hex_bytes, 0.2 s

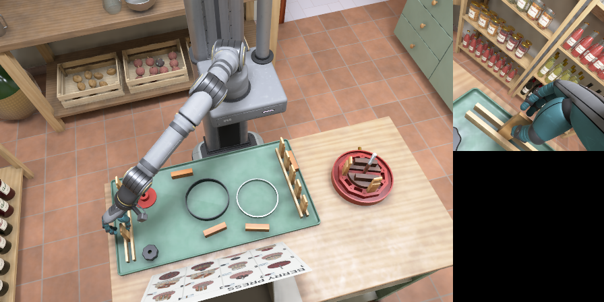R -375 1024 358, 4 99 -16, -97 0 -24, 25, tips 13 20 105, 20 58 105, 5 58 106. Base. Camera 1128, -5 85 52, 100 5 0

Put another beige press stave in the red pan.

800800800800800800ADB800800800800800800800800800800800800
